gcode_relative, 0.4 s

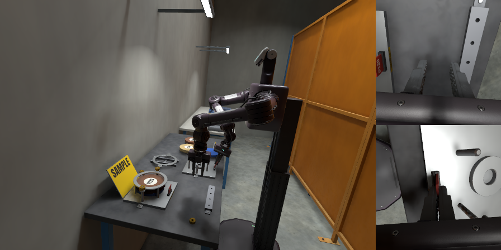R 293 61 60, 31 12 -94, 95 0 31, 2. L 379 372 132, 0 0 -100, -100 0 0, 34. Base. Camera 276 1264 624, 19 -95 -25, -98 -21 7

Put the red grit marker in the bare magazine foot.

T1 G91 G1 X-1.7 Y-0.1 Z-2.4 A-0.2 B1.5 C0.1 S0.1
